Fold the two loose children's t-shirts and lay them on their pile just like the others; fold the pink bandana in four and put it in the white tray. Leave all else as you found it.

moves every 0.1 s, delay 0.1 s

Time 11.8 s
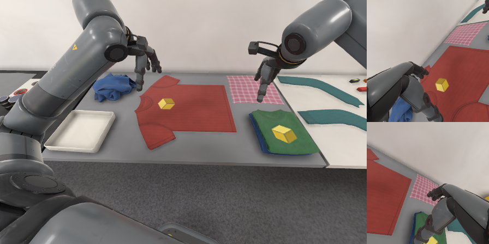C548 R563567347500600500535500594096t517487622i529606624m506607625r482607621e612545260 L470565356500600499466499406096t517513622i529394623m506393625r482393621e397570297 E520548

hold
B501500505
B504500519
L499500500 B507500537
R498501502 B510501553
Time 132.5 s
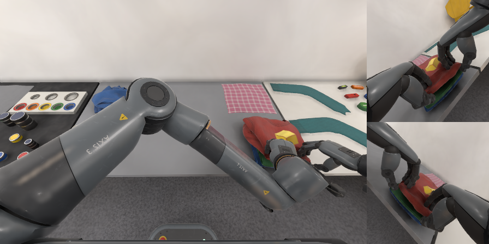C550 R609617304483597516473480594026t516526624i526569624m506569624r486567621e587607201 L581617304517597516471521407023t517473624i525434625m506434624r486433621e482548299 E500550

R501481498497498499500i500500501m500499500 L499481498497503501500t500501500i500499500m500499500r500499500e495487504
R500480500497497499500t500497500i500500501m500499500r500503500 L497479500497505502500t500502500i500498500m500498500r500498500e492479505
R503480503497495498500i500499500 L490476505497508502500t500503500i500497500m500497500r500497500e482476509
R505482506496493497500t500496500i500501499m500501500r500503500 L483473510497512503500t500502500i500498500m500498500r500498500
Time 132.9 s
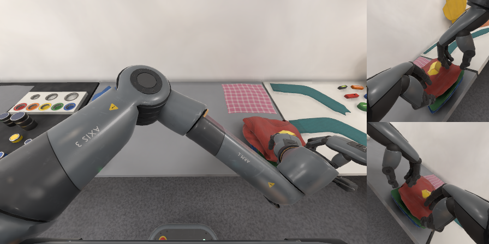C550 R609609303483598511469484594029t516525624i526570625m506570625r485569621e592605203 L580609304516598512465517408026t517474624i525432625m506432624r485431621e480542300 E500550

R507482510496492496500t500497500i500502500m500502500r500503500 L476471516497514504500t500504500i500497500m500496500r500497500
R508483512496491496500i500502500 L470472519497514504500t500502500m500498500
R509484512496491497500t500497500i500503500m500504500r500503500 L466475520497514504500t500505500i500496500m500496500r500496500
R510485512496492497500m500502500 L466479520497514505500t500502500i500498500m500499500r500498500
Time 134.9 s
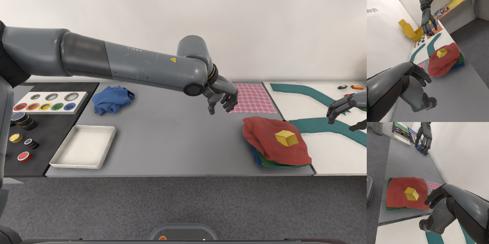C550 R630588323499600499423500564040t516519623i526575625m506575625r485575621e621577237 L530587335500600500406500466039t516481624i526425625m506425624r485425621e422522302 E500550

R498500501 L498500500500499500500 B501500496
R497500501 L497500499 B502500493
R497500501500499500500 L497500498 B503500490
R496500502500498500500 L495500498500499500500 B503500488
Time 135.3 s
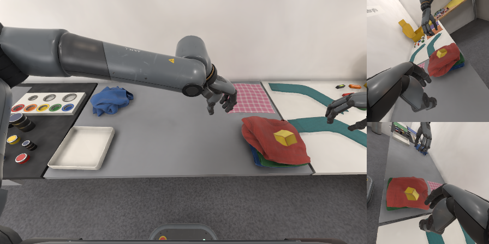C550 R630588323500600499423501564040t516519623i526575625m506575625r485575621e622577237 L530587335500600500406500465039t516481624i526425625m506425624r485425621e421522302 E500550

R494500503 L493500498500498500500 B504500486
R491499505500498500500 L491500497500498500500 B504500484
R489499507500497500500 L488500498500497500500 B505500482
R488500508500497500500 L487500497500497500500 B506500481
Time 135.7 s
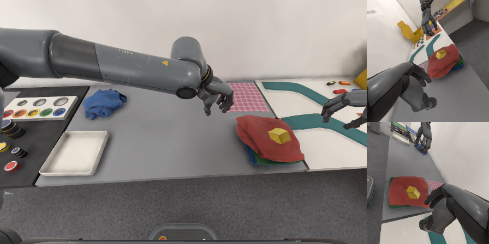C550 R626588325500600499421501561040t516519623i526575625m506575625r485575621e621577238 L526587334500600500407500463039t516481624i526425625m506425624r485425621e418522300 E500550

R487500509500497500500 L485500497500497500500 B506500480
R485500510500496500500 L484500497499496500500 B506500478
R484499510501496500500 L483500496499496500500e486496491 B506500477
R483499510501496500500 L483500496500496501500 B506500477
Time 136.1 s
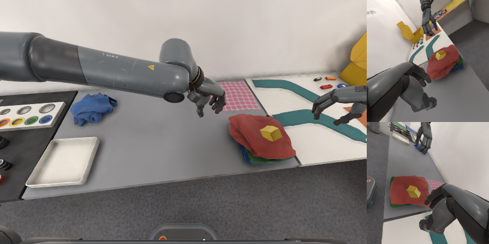C550 R620588329500600498418501557040t516519623i526575625m506575625r485575621e621577242 L520586333501600500409500458039t516481624i526425625m506425624r485425621e412522297 E500550

R482500511500496500500 L482500496500496501500 B507500477
R481500512500496500500 L481500496500496500500 B507500477
R480500512500495500500 L481501497500495500500 B507500477
R480500511500495500500 L482500496500495500500 B506500478
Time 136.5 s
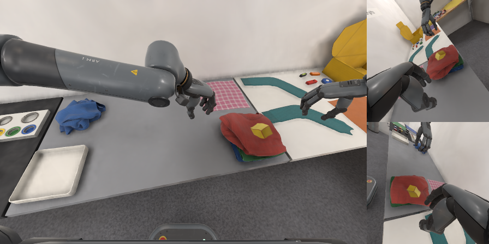C550 R613588334500600499414501552040t516519623i526575625m506575625r485575621e620576246 L512586331500600500412500452039t516481624i526425625m506425624r485425621e405520292 E500550

R481499511500496500500 L482500495500496500500 B506500479
R482500510501496501500 L483500495500496500500 B505500480
R482500510501496501500 L483500495500496500500 B505500482
R482500509500496500500 L484500496499496500500 B505500483
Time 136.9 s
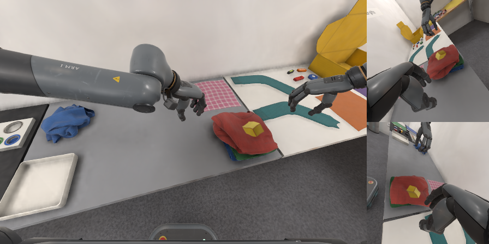C550 R604588339500600499411500546040t516519623i526575625m506575625r485575621e619576251 L504586329500600500416501446039t516481624i526425625m506425624r485425621e399521287 E500550

R484499509500496500500 L485500496500496500500e490496488 B504500485
R486500508500497500500 L487500497500497500500 B503500488
R487500507500497500500 L489499497500498500500 B503500490
R488499506500497500500 L490500497500498501500 B502500493
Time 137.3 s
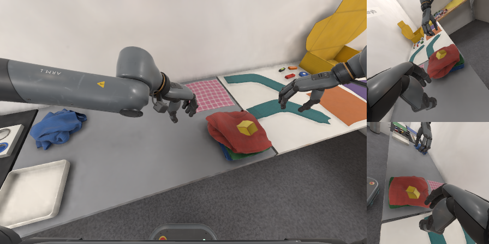C550 R597588342500600499409500541040t516519623i526575625m506575625r485575621e618576256 L498586328501600500419501442039t516481624i526425625m506425624r485425621e394520283 E500550

R491500505 L492500499500498501500 B501500495
R493500504500499500500 L494500499500498500500
R494500503 L495500499
R496500503500499500500 L496500499500499500500
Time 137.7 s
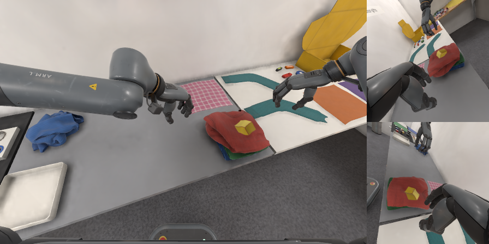C550 R594588345500600498408501538040t516519623i526575625m506575625r485575621e617576259 L494586327500600500420500439039t516481624i526425625m506425624r485425621e392520280 E500550

R496500502 L497500500
R498500501
hold
hold
R497502503500497501500
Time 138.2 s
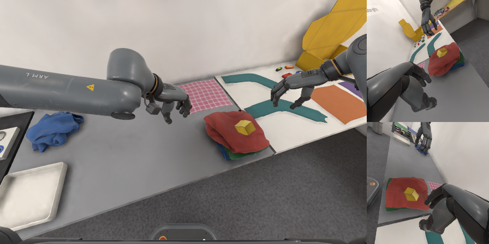C550 R593588346500600498407501538040t516519623i526575625m506575625r485575621e616576260 L493587327500600500421500439039t516481624i526425625m506425624r485425621e391520279 E500550

R492504508500493502500i500499500m500499500
R488507513500489503500
R486510515500486504500t501501500
R485513515500485505500
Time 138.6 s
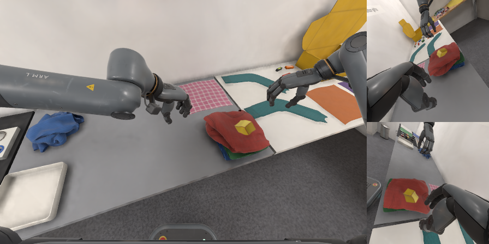C550 R590590349497600498404498529040t516519623i526574625m506575625r485575621e614576265 L493586327500600500421500439039t516481624i526425625m506425624r485425621e391520280 E500550

R485514514500485505500r500499500e488497522
R487514513501485505500t500501500m500499500e489495520
R488515512501486505500e489494519
R489517511500488505500t500504500i500497500m500498500e488495518
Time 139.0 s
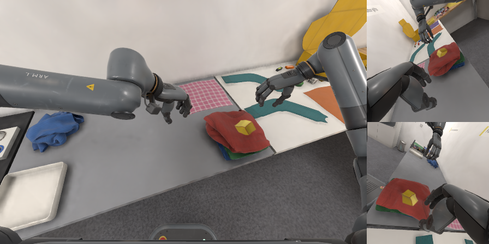C550 R583596355490599497401491506038t517519624i526574625m506574625r485574621e608575275 L493586327500600500421500439039t516481624i526425625m506425624r485425621e391520279 E500550

R489518511500489505500t500501500i500498500r500499500e487496517
R490520510501489504500t500505499i500497499m500498499e485498517
R491521509501489504500t499500500i500499500m500499500r500499500e483499517
R493518506500491504500t500499500i500501500
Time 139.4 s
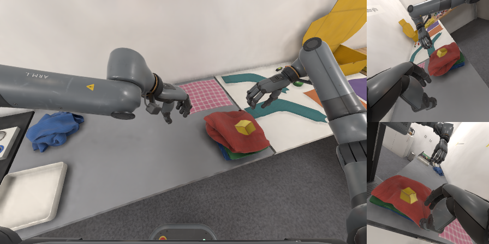C550 R578604360484599495402483488034t517522623i526572624m506572625r485573621e602573283 L493586327500600500421500439039t516481624i526425625m506425624r485425621e391520279 E500550

R496513504500494503500
R498506502t500499500i500501500
hold
hold
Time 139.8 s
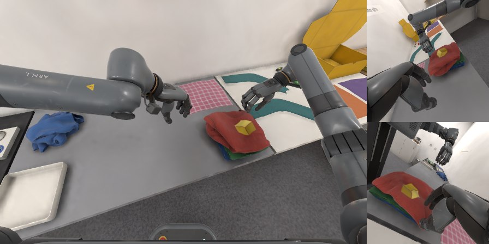C550 R576610362480598493405479479034t517521623i526572624m506572625r485573621e597573288 L493586327500600500421500439039t516481624i526425625m506425624r485425621e391520279 E500550

hold
hold
R500504502499503501500
R501507503497507503500
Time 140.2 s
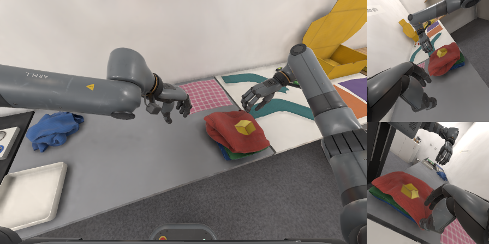C550 R576610362480598493404479479034t517521623i526572624m506572625r485573621e597573288 L493586327500600500421500439039t516481624i526425625m506425624r485425621e391520279 E500550

R501511504495511505500
R501515505495513506500
R500517504495512505500
R499516502495510504500
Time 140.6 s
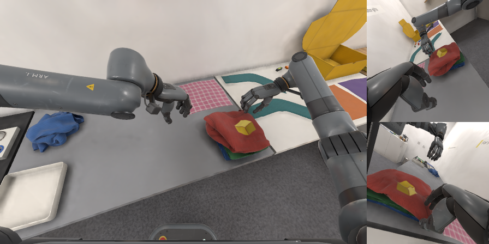C550 R576614364472596491404472494034t517521623i526572624m506572625r485573621e596575287 L493586327500600500421500439039t516481624i526425625m506425624r485425621e391520279 E500550

R499516501498506502500
R499515501500503501500
R498512501
R498513500
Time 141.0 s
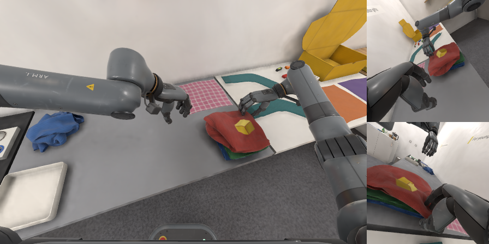C550 R576620365467594491406467505034t517521623i526572624m506571624r485573621e595577287 L493586327500600500421500439039t516481624i526425625m506425624r485425621e391520280 E500550

R499513500m500501501
Rm500502502
Ri500501501
Rm500502503
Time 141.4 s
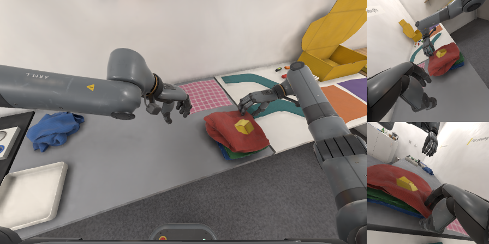C550 R576621365466594491406466505034t517521623i526572624m506572623r485573621e595578288 L493586327500600500421500439039t516481624i526425625m506425624r485425621e391520280 E500550

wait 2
R499509500m500502503
R500503501
R500501501
Rm500502502
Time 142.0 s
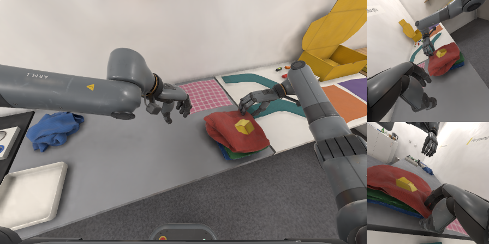C550 R576620365466594491406467505034t517521623i526572625m506572625r485573621e595577287 L493586327500600500421500439039t516481624i526425625m506425624r485425621e391520280 E500550

Rt500501500i500498500m500498500r500496500
Rt501507499i500494499m500496499r501492500
R500502499t500504500i500496500m500496499r500496500
Rt501508499i500494499m500495499r500495500
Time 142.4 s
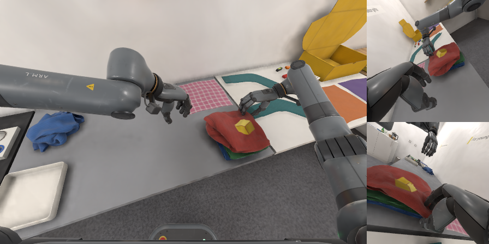C550 R576620365467594491406467506029t517525623i526570625m506571625r486568621e595577287 L494586327500600500421500439039t516481624i526425625m506425624r485425621e391520280 E500550

Rt500499501i500498500m500498500r500501500
Rt500503499i500496499m500497499r500498500 L501500500
Rt501511497i499491498m500495498r500496500
Rt501516495i499489497m500493498
Rt502520493i499486496m500492498
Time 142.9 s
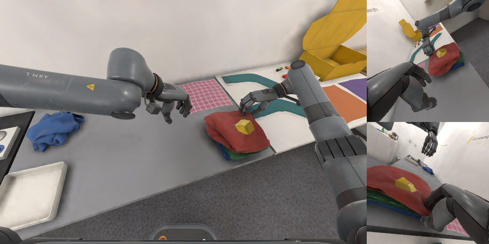C550 R576620365467594491406467506021t517530622i525567624m506569624r486565621e596578287 L494586327500600500421500439039t516481624i526425625m506425624r485425621e391520280 E500550

Rt502517494i499487496m500492498r500498500
Rt502517493i499485495m500492498r500498500
R501503500m500493498r500497500
Rt502518491i499483494m500491497r500497500
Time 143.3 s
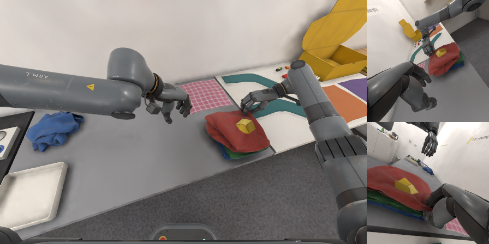C550 R576620365467594491406467506002t518543619i525561623m506563623r486561621e596578287 L494586327500600500421500439039t516481624i526425625m506425624r485425621e391520280 E500550

Rt502517492r500497499
R501503500t503519491i499482493m500491497r500497499
Rt503520490i498481493m500490497r500497499
Rr500497500
Rt503521490
Ri498480492m500490496r500497500
Rt503522489m500489496
Ri498479492r500497499
Rt503523489
Rm500489496r500497499
Rt503524488i498479491m500489496
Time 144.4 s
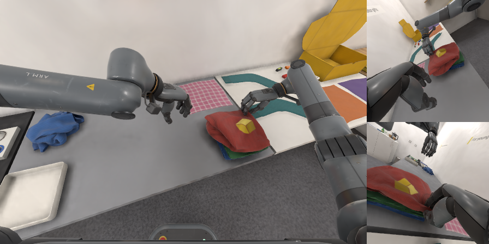C550 R575619365467594491406467505000t518543620i525560625m506560624r487556621e596577287 L494586327500600500421500439039t516481624i526425625m506425624r485425621e392520280 E500550

Ri498478491m500488496r500497500
hold
R501502499m500488495r500497499
R501498499499500498500t504525487m500488495r500497499
R501491498i498477490r500497499 L502500502
R500483496499501498500 L503500502500501500500
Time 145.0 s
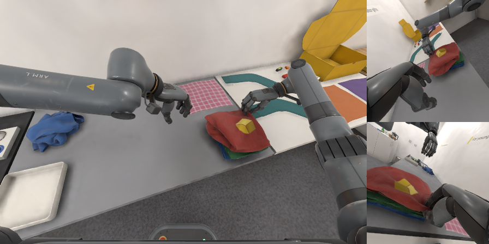C550 R576619365468594490405468506000t518543621i525560625m506559625r487555622e596577286 L494586327500600500421500439039t516481624i526425625m506425624r485425621e391520280 E500550

R500478495500502498500 L504500502i500501500m500501500r500501500
R500478494500502498500 L504500502
R501479494500502498500m500489495r500498500 L504500503500501500500t500499500
R501480493500502499500 L504500504
